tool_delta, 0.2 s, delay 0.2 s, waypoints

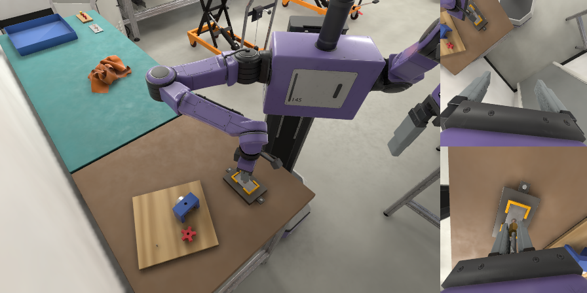R 93 717 457, 0 100 0, -37 0 -93, 19. L 355 327 262, 0 100 0, 100 0 -10, 94. Base. Camera 787, 0 78 63, 100 -1 0

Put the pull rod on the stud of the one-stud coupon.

R500500503500500500481 L500500500 B500500500
